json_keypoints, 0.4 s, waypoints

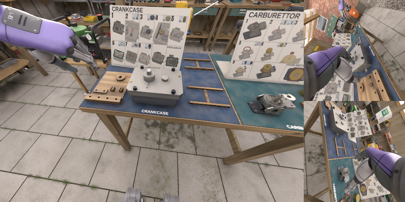R 348 -386 242, 27 -32 -91, 76 65 0, 96, tips 15 -12 123, 21 106 124, 4 106 125, -13 107 122. L 405 228 201, 43 -1 -90, -17 98 -9, 27, tips 15 -18 124, 15 -76 125, 6 -44 74, -10 -40 66. Base. Camera 184 10 361, 63 8 -77, 13 -99 0
{"right": {"points": [315.1, -347.0, 351.1, 303.6, -423.1, 242.3, 392.3, -348.2, 242.4], "thumb": [15.0, -12.1, 123.1], "index": [21.1, 105.7, 124.2], "middle": [4.0, 106.3, 125.3], "ring": [-12.5, 106.7, 121.6]}, "left": {"points": [352.8, 229.1, 309.7, 400.4, 251.3, 199.2, 408.6, 204.8, 203.5], "thumb": [14.5, -17.6, 124.2], "index": [15.0, -76.2, 125.2], "middle": [6.2, -43.8, 74.2], "ring": [-10.0, -40.4, 65.6]}, "base": [0.0, 0.0, 0.000]}

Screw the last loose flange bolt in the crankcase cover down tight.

{"done": true}
